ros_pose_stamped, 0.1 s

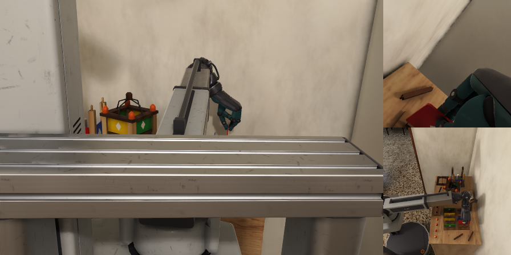R 685 -207 1081, 0 0 -100, -18 -98 0, 0, tips 15 39 121, 23 53 121, 7 53 123, -8 29 66, -17 30 57. Base. Camera -527 5 1492, 94 -6 -33, -5 -100 3
pose: {position: {x: 0.6848, y: -0.2074, z: 1.0806}, orientation: {x: 0.996, y: -0.090, z: 0.000, w: 0.001}}
gripper: {position: 0.0000}
thumb: {thumb_x: 0.0150, thumb_y: 0.0392, thumb_z: 0.1215}
index: {index_x: 0.0234, index_y: 0.0531, index_z: 0.1207}
middle: {middle_x: 0.0067, middle_y: 0.0527, middle_z: 0.1227}
ring: {ring_x: -0.0085, ring_y: 0.0288, ring_z: 0.0665}
little: {little_x: -0.0168, little_y: 0.0304, little_z: 0.0570}
base: {forward: 0.0000, left: 0.0000, turn_left: 0.000}

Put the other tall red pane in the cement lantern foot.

pose: {position: {x: 0.6926, y: -0.1876, z: 1.1247}, orientation: {x: 0.999, y: -0.051, z: 0.000, w: 0.006}}
gripper: {position: 0.0006}
thumb: {thumb_x: 0.0161, thumb_y: 0.0499, thumb_z: 0.1174}
index: {index_x: 0.0226, index_y: 0.0490, index_z: 0.1189}
middle: {middle_x: 0.0059, middle_y: 0.0464, middle_z: 0.1197}
ring: {ring_x: -0.0085, ring_y: 0.0288, ring_z: 0.0625}
little: {little_x: -0.0162, little_y: 0.0302, little_z: 0.0580}
base: {forward: -0.0001, left: 0.0002, turn_left: 0.000}
